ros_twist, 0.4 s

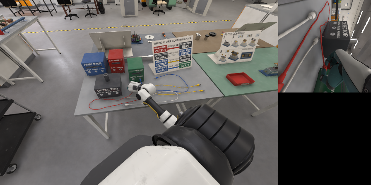R 518 -353 899, 64 -43 -64, 60 80 6, 3, tips 18 34 106, 18 58 108, 6 45 63, -10 42 56, -22 41 51. Base. Head -38 52. Camera 51 -51 1536, 48 -38 -79, -62 -79 0

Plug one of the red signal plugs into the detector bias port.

twist: {linear: {x: -0.085, y: 0.131, z: 0.164}, angular: {x: 0.08, y: -0.32, z: 0.05}}
gripper: {position: 0.000}
thumb: {thumb_x: 0.002, thumb_y: 0.016, thumb_z: -0.009}
index: {index_x: 0.003, index_y: -0.014, index_z: -0.010}
middle: {middle_x: 0.000, middle_y: 0.000, middle_z: 0.000}
ring: {ring_x: 0.000, ring_y: 0.000, ring_z: 0.000}
little: {little_x: 0.000, little_y: 0.000, little_z: 0.000}
cmd_vel: {linear: {x: 0.000, y: 0.000}, angular: {z: 0.000}}
head: {pan: 0.00, tilt: 0.00}
